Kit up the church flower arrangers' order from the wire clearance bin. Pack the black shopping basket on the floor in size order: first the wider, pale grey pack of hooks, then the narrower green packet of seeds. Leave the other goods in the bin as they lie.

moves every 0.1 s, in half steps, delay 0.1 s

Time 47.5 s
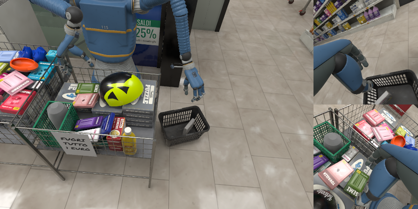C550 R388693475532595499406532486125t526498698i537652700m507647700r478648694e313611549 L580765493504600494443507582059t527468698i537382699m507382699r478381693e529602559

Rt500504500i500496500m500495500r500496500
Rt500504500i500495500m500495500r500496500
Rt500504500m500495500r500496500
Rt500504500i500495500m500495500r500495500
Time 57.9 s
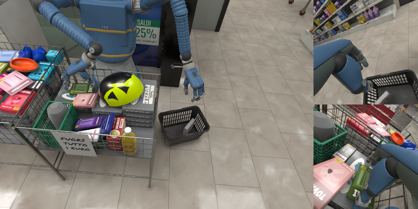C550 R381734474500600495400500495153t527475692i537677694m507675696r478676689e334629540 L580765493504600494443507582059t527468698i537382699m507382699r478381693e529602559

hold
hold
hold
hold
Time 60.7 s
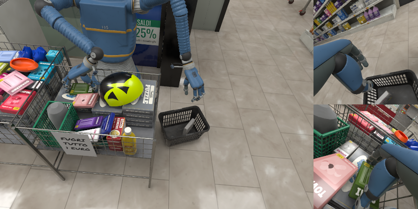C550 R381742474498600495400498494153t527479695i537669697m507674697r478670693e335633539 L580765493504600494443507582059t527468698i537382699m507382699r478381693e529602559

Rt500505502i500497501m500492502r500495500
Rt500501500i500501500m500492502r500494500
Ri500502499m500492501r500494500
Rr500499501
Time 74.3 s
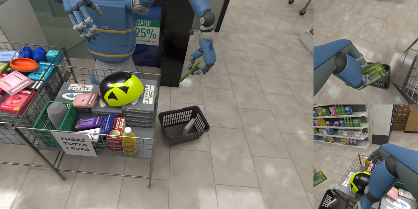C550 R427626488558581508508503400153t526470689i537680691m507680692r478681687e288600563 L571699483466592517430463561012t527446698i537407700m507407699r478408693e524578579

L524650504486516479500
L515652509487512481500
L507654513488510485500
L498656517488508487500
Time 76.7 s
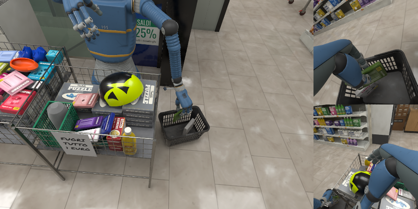C550 R427626488558581508508504400153t526470689i537680691m507680692r478681687e288600563 L570822495500600500440500580012t527446698i537407700m507407699r478408693e528652541

L500494500
L501494498
L502494499
hold
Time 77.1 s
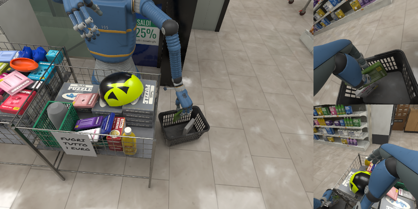C550 R427626488558581508508504400153t526470689i537680691m507680692r478681687e288600563 L571822495500600500440500580012t527446698i537407700m507407699r478408693e528652541

hold
hold
L498508501
L496528501
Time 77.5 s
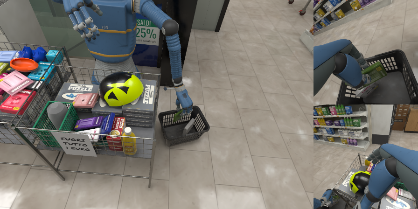C550 R427626488558581508508504400153t526470689i537680691m507680692r478681687e288600563 L571823495500600500440500580012t527446698i537407700m507407699r478408693e528652541

L492564500
L488594501
L486616502
L486624504
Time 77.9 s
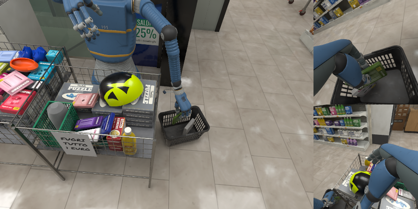C550 R427626488558581508508504400153t526470689i537680691m507680692r478681687e288600563 L569837494499600501440499580012t527446698i537407700m507407699r478408693e527667540

L486626504498502499500
R497496503 L485628504
L485624504
L484618502
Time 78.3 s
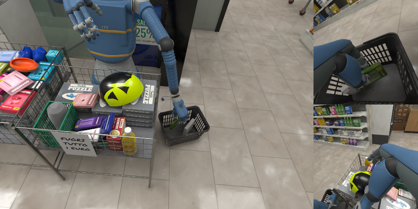C550 R427626488558581508508503400153t526470689i537680691m507680692r478681687e288600563 L567861495499600502441498581012t527446698i537407700m507407699r478408693e524691543

L486602504
L488586503
L490566503
L492554502
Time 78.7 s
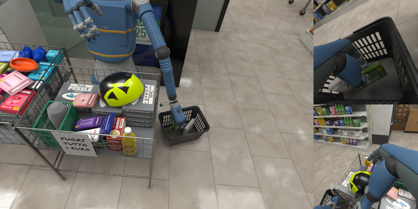C550 R427626488558581508508504400153t526470689i537680691m507680692r478681687e288600563 L565878495499600502441498581012t527446698i537407700m507407699r478408693e520710550

L494546502
L492540502
L492530502
L496518501
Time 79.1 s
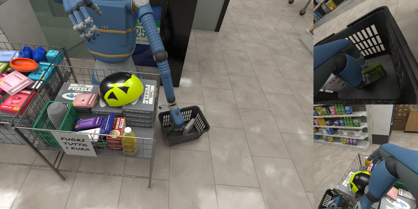C550 R427626488558581508508504400153t526470689i537680691m507680692r478681687e288600563 L564886495499600501441499581012t527446698i537407700m507407699r478408693e517720555

L498508501
hold
hold
hold
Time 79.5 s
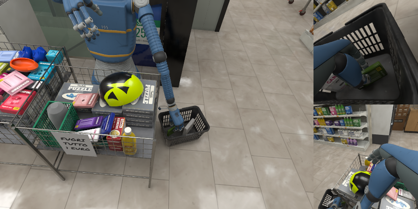C550 R427626488558581508508504400153t526470689i537680691m507680692r478681687e288600563 L564888495499600500441500581012t526446698i537408700m507407699r478408693e517723557

hold
Lt500491498i500507498m500502500r500501499
Lt499500500i500501500m500501500r500500501
Lt500501500i500498500m500498500r500498500
L501496502t500502500i500497500m500497500r500497500
Lt500503500i500496500m500496500r500496499
Lt500507500i500490500m500492500r500491500
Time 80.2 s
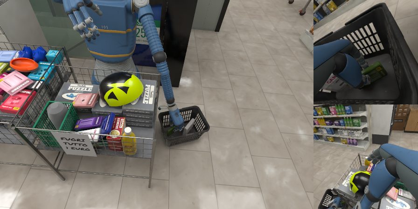C550 R427626488558581508508504400153t526470689i537680691m507680692r478681687e288600563 L564888495500600500441500581019t526449698i537404700m507404699r478405693e516723557

Lt500514499i500484499m500485500r500487500
Lt500511499i500487499r500486501
hold
Lt500501500
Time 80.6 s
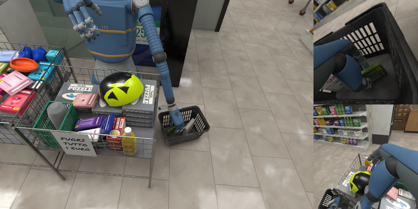C550 R427626488558581508508504400153t526470689i537680691m507680692r478681687e288600563 L564888495500600500441500581046t526461698i537389699m507390699r478390694e516723557

hold
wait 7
L501490502
L501480502
L502462501
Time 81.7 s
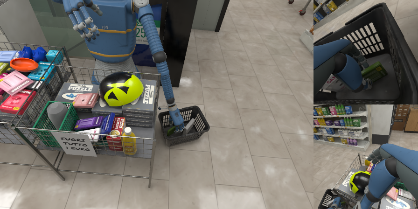C550 R427626488558581508508504400153t526470689i537680691m507680692r478681687e288600563 L564887495500600500441500581046t526461698i537389699m507389699r478389694e517722556

L504440499
L508420498
L510402499
L512386499
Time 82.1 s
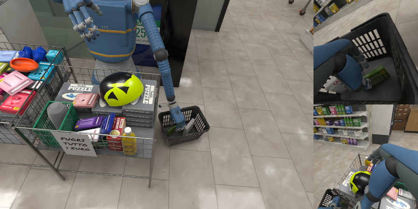C550 R427626488558581508509504400153t526470689i537680691m507680692r478681687e288600563 L566875495501600498441502580046t526461698i537389699m507389699r478389694e519708549

L512370499e528370456
L514360498
L514356498
L514358498
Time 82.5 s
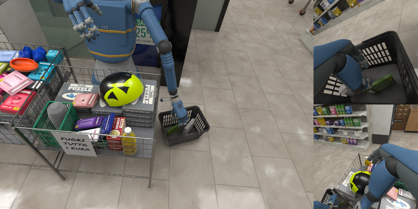C550 R427626488558581508509504400153t526470689i537680691m507680692r478681687e288600563 L568853495501600498441502580046t526461698i537389699m507389699r478389694e524684541

L514358498
L515356500
L515356500
L515358500
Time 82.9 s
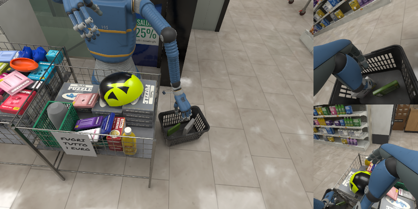C550 R427626488558581508509504400153t526470689i537680691m507680692r478681687e288600563 L571828495501600498441502580046t526461698i537389699m507389699r478389694e528658540

L512364499
L510382499
L508410498
L506444500
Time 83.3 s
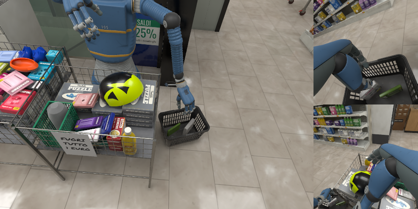C550 R427626488558581508509504400153t526470689i537680691m507680692r478681687e288600563 L573808495500600499441501580046t526461698i537389699m507389699r478389694e530638544

hold
hold
hold
L498494501
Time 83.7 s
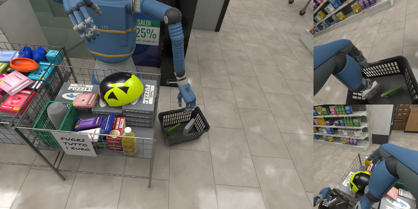C550 R427626488558581508509504400153t526470689i537680691m507680692r478681687e288600563 L573805494500600500441500581046t526461698i537389699m507389699r478389694e531635545

hold
hold
hold
L498496501
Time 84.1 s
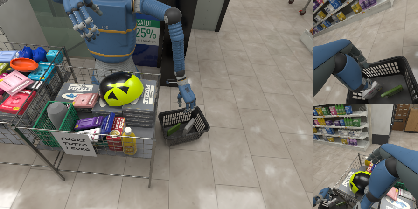C550 R427626488558581508508504400153t526470689i537680691m507680692r478681687e288600563 L573805494500600500441500581046t526461698i537389699m507389699r478389694e531635545

hold
hold
hold
hold
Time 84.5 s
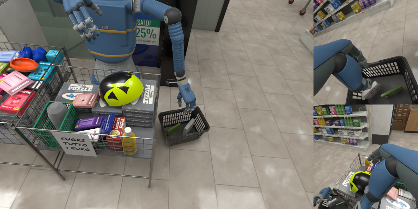C550 R427626488558581508508504400153t526470689i537680691m507680692r478681687e288600563 L573805494500600500441500581046t526461698i537389699m507389699r478389694e530635544

hold
hold
hold
hold
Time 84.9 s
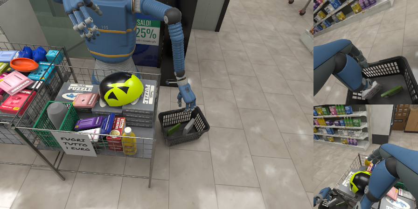C550 R427626488558581508508504400153t526470689i537680691m507680692r478681687e288600563 L573805494500600500441500581046t526461698i537389699m507389699r478389694e530635544

done
